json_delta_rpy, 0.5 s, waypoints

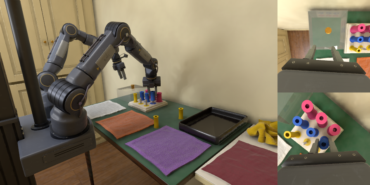R 625 -48 96, 25 24 -94, 70 -71 0, 32. L 595 256 178, 26 -2 -97, -9 -100 0, 53. Base. Camera -96 -868 412, 57 77 -27, 79 -61 -7

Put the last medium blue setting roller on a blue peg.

{"right": {"position": {"x": 0.1, "y": -0.3, "z": -13.3}, "grip": 0.27}, "left": {"position": {"x": 0.1, "y": 0.0, "z": -0.1}}, "base": {"forward": -0.1, "left": -0.1, "turn_left": 0.0}}
